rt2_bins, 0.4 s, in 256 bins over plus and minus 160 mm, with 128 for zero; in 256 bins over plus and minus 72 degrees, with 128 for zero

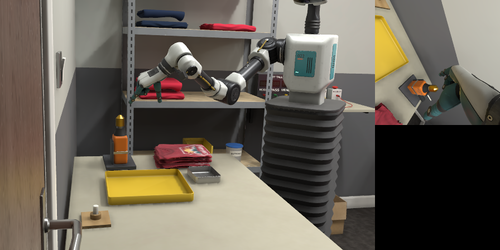R 574 -487 287, -29 -36 -88, 79 -62 -1, 72, tips 15 -12 123, 15 105 124, 6 44 74, -10 40 66, -21 39 60. Base. Camera 1970 396 539, -88 -44 -20, -45 89 4

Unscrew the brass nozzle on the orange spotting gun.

0 127 118 124 136 120 114 112 128 137 129 128 117 129 128 128 128 128 128 128 128 128 128 128 128 128
